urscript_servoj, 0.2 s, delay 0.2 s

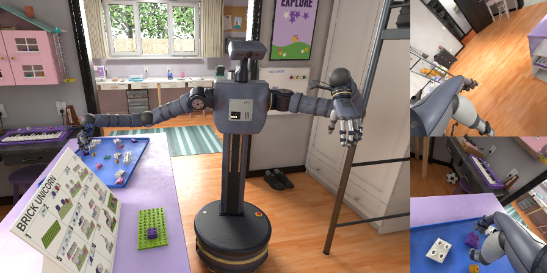R joints -21 62 57 55 14 -88 72, 125 -879 39, 0 0 -100, -66 -75 0, 43, tips 15 17 124, 24 76 125, 6 76 125, -10 40 66, -21 39 59. L joints 81 61 -47 110 71 -98 40, 525 309 303, 0 0 -100, -100 0 0, 96, tips 15 12 123, 21 -106 124, 4 -106 125, -13 -107 122, -28 -104 102. Torso joints 633. Base. Camera 1350 -124 614, -93 -5 -36, -5 100 0
servoj([-0.3722, 1.0795, 1.0003, 0.9613, 0.2419, -1.5336, 1.2574]) # right
rq_move(140) # right
set_thumb([0.015, 0.017, 0.124]) # right
set_index([0.024, 0.076, 0.125]) # right
set_middle([0.006, 0.076, 0.125]) # right
set_ring([-0.010, 0.040, 0.066]) # right
set_little([-0.021, 0.039, 0.059]) # right
servoj([1.4075, 1.0600, -0.8120, 1.9216, 1.2352, -1.7083, 0.6933]) # left
rq_move(0) # left
set_thumb([0.015, 0.012, 0.123]) # left
set_index([0.021, -0.106, 0.124]) # left
set_middle([0.004, -0.106, 0.125]) # left
set_ring([-0.013, -0.107, 0.122]) # left
set_little([-0.028, -0.104, 0.102]) # left
set_torso([0.633])
set_base([0.000, 0.000, 0.0000])

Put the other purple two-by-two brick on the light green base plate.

servoj([-0.3509, 1.0732, 0.9689, 0.9376, 0.2369, -1.5109, 1.2759]) # right
rq_move(175) # right
set_thumb([0.015, 0.024, 0.124]) # right
set_index([0.024, 0.068, 0.125]) # right
set_middle([0.006, 0.068, 0.125]) # right
set_base([0.000, 0.000, 0.0003])
